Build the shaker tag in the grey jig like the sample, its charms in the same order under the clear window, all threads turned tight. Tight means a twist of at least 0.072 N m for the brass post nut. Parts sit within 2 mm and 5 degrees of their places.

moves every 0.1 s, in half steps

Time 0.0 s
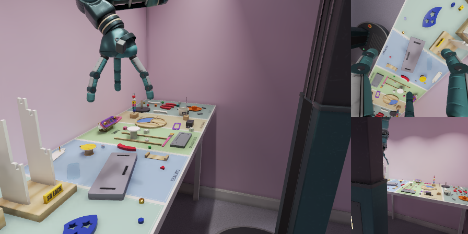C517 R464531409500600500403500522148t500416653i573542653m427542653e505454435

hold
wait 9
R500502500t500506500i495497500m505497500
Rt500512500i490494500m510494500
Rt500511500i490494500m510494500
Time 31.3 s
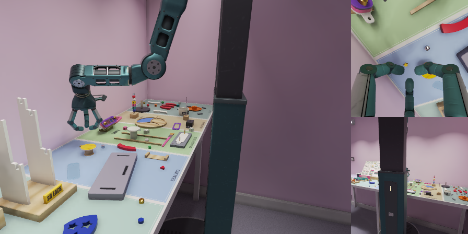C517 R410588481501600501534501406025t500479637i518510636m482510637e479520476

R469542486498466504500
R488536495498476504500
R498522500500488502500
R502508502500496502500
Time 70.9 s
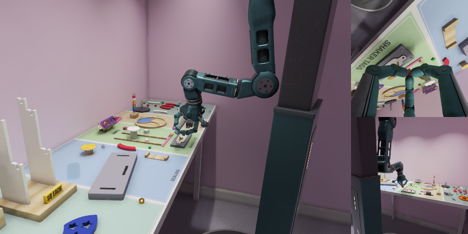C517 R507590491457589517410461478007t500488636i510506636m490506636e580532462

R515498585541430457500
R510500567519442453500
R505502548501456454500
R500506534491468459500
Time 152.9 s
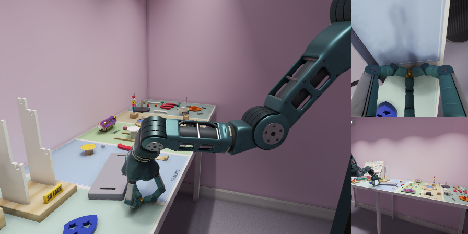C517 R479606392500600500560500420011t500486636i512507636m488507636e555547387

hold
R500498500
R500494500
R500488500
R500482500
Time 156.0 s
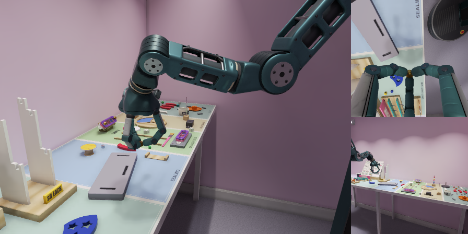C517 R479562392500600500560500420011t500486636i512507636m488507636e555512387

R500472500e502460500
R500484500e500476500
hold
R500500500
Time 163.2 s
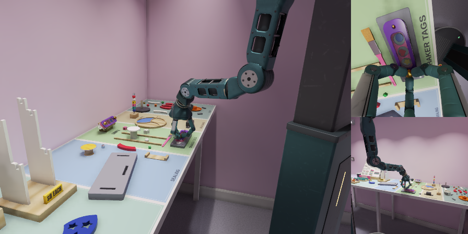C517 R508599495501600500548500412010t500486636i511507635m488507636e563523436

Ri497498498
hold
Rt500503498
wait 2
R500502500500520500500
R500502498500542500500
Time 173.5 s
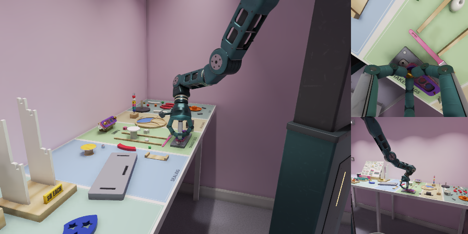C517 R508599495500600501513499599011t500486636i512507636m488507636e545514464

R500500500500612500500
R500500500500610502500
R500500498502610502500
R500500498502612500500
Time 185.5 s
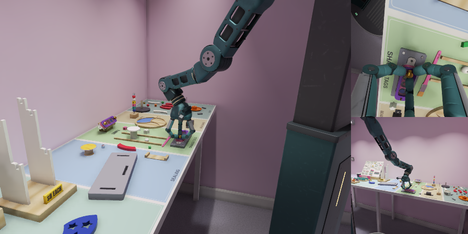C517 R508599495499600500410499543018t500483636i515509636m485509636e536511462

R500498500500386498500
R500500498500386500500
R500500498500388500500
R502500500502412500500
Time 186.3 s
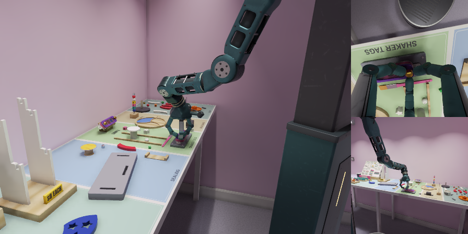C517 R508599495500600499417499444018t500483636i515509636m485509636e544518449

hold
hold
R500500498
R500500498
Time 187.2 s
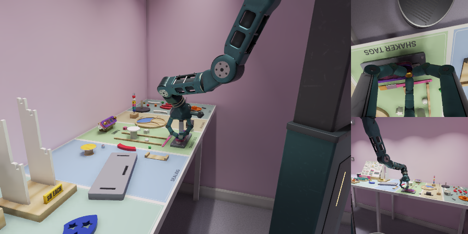C517 R508599494500600500417500445013t500485637i513507637m487508636e544518449

R500500500500514500500t500498500i496497500m499500500
R500502500500528500500t500501499i499500499m501500499
R500502500500544500500t500504499i497499498m503498498
R500502502500570500500
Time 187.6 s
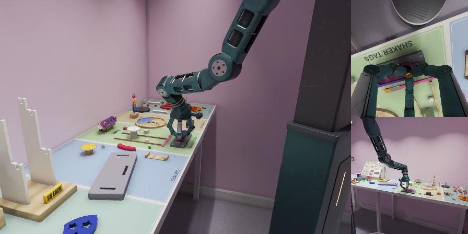C517 R508599494499600500409499458013t500484636i511506636m487508636e542517452

R500500502498592500500i498499498m504498498
R500500502498604500500
R500500502500606500500t500503498i497498498m504498498
R500500500500606500500m504498498
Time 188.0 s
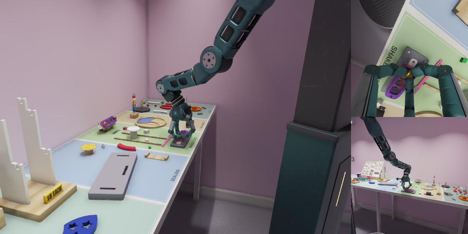C517 R508599495499600500406499534011t500485636i511506636m488507636e536511461

R502500500498606500500i496498498m505498497
R502500500498606500500
R502500500500608500500
R502500500500608500500
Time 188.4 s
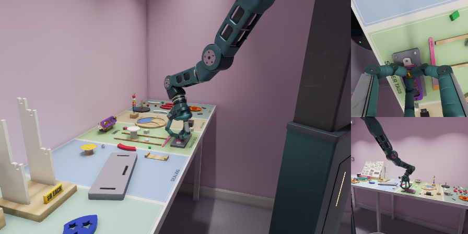C517 R508599495499600500449499586011t500486636i511506636m488507636e539511466

R502500500500606500500
R500500498500606502500
R500502498500606502500
R500502498500606500500
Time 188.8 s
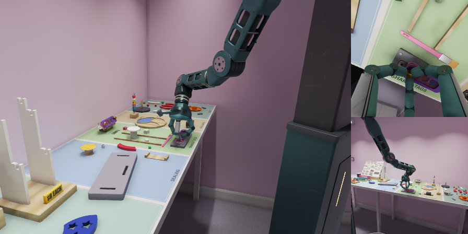C517 R508599495500600500534500594011t500486636i511506636m488507636e549516461

R500500498500600500500
R500500498502564502500
R500500496502524502500m505499497
Rm505499497
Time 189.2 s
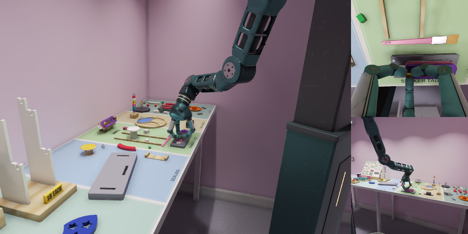C517 R508599495500600500574500567011t500486636i511506636m488507636e554519454

Ri497499498m505499497
Rt500504498i494498497m507498497
Rt500508495i489495492m512495493
R500500498502500500500t500512492i484492487m517492488
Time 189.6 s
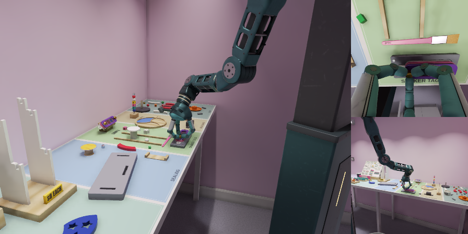C517 R508599495500600500574500567010t500486636i511506636m488507636e555519454

R500502498502504500500i484492487m517492487
R500502500502512498500t500511492i484491487m517492487
R498500498502526498500m517493487
R498500498502540500500i483492487m517493487
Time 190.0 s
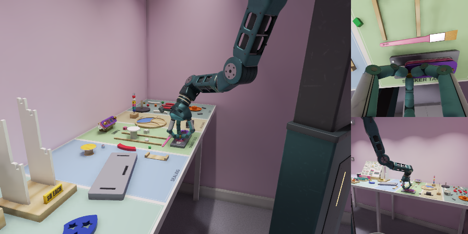C517 R508599495501600501581499559010t500487636i511506636m488507636e556520452

R500500498500552502500t500509493i485492488m516494488
R500502498500560500500t500511492i483492486m517493486
R498502498502562500500i483492486m517493486
R498500498502564500500i483492487m517493487
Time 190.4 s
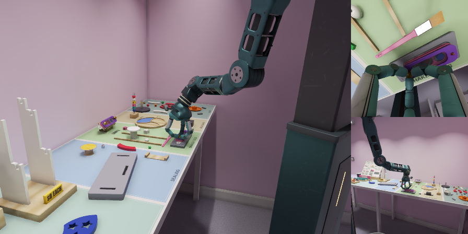C517 R508599495500600500598500521010t500487636i511506636m488507636e559522445

R500500498502564500500i483492487m517493487
R500500498502564500500i483492486m517493486
R498500498502564500500i483492486m518493486
R498500498502564500500i483492486m518494486
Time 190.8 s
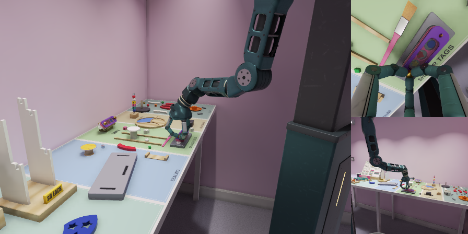C517 R508599495500600500596500473010t500487636i511506636m488507636e563523439

R498500498502564500500i483492487m518494487
R500500500502560498500i483492486m518494486
R498500500502538498500i483492486m518494486
R498500500502514500500i483492486m518494486
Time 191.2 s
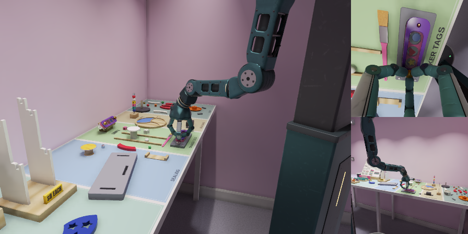C517 R508599495501600500579499438010t500487636i511506636m488507636e564523437

Ri483492486m518494486
Ri483492486m518494486
Rt500508494i487494490m514495490
Rt500503498i495498497m505498497
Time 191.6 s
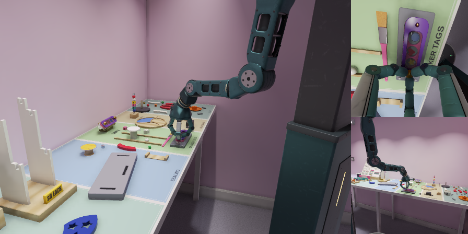C517 R508599495500600500578500437010t500487636i511506636m488507636e564523437

Rt500499500i501500500m499500500
Rt500499500
Rt500498500i501501500m498501500
Rt500498500i501501500m498501500
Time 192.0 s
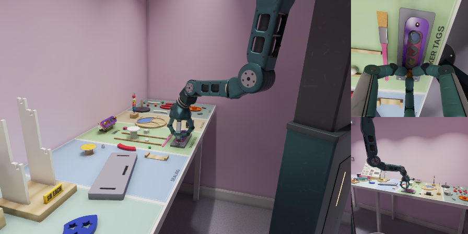C517 R508599495500600500578500437013t500485636i513507637m487507636e564523437

Rt500495500i505503500m495503500
Ri505503499m496502500
hold
Ri501501500
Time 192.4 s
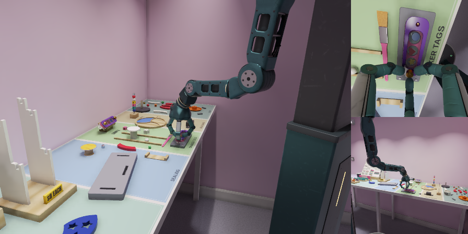C517 R508599495500600500578500437024t500480636i518510636m483510636e564523436

hold
R500498500
R500496500
R500484498
R502472500
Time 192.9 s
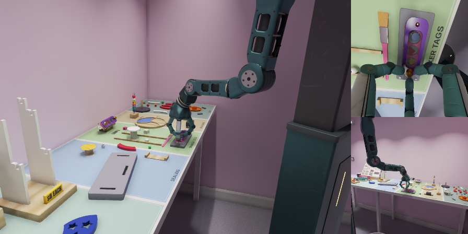C517 R508598495501600500578500437024t500480636i518510636m483510636e564523436

R500468500
R500474500
R500484500
hold
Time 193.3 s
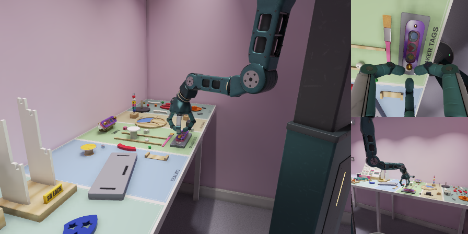C517 R508592494501600500578500437024t500480636i518510636m483510636e565523435

hold
hold
hold
R498496504500482500500t500494500i505503500m495503500
R497492510498462500500t500488501i510506500m490506500
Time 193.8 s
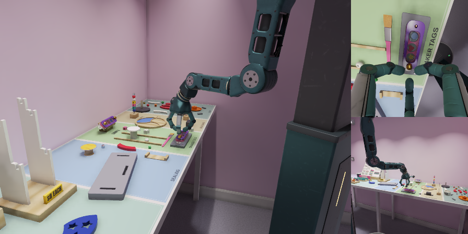C517 R508592495501600500581500441026t500479636i518511636m482510636e565523435

R499486516498438500500t500486505i513507506m487508506
R499482520498418500500t500491504
R496480524500404500500
R494480524500400502500i502501501
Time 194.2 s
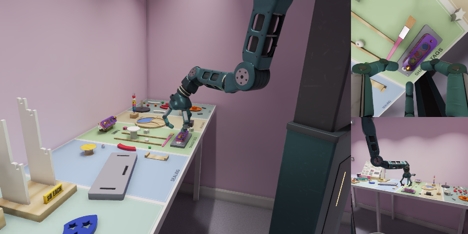C517 R508588498501600500600499493054t500465640i531518642m469518642e561522443

R494480524500400502500
R496480524502400502500
R499480522510402505500
R499480518521406511500
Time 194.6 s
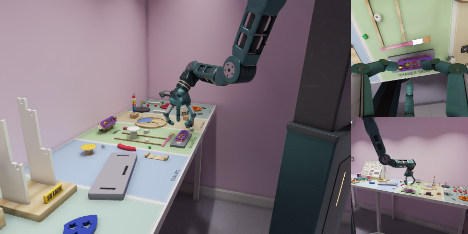C517 R507584504498600503578500562055t500465640i531518642m469518642e555519456

R501484516537412516500
R501484514549416519500
R499484512553418513500
R499484516554418505500
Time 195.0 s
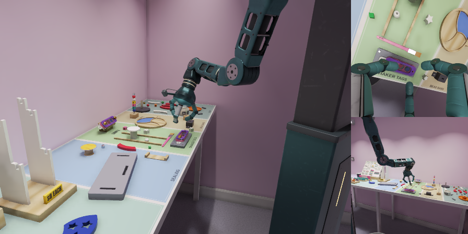C517 R507580507477593528528479594055t500465640i531518642m469518642e557521451

R497482520551416491500
R495482522545416479500
R495482522540414469500
R495480522536416464500
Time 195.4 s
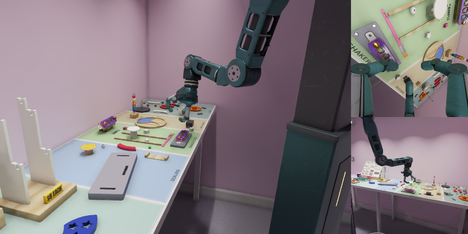C517 R506577512467586540465450579055t500465640i531518642m469518642e556521449

R495478522534416462500
R495480522533416458500
R495480522527416456500
R494478524521414453500
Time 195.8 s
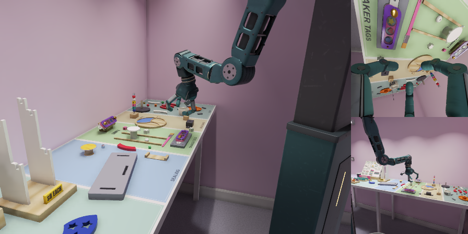C517 R505572517468586539415456528055t500465640i531518642m469518642e552520450

R496480524509414450500
R494482524497416450500
R494482524483418451500
R495482522473418452500
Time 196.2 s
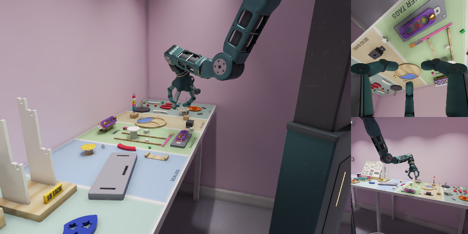C517 R504568522482596520406488469055t500465640i531518642m469518642e544516457

R495482522471414460500
R495482522474410472500
R497480522485406485500
R499480520494404496500
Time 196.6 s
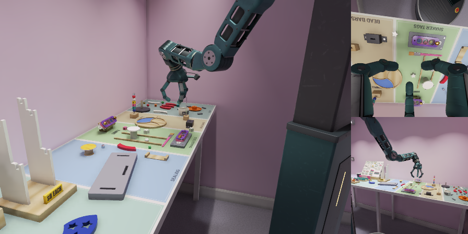C517 R503564526499600496443496418055t500465640i531518642m469518642e538511465

R501482518498414502500
R499484516500426504500
R499488514500444502500
R499494508500460502500
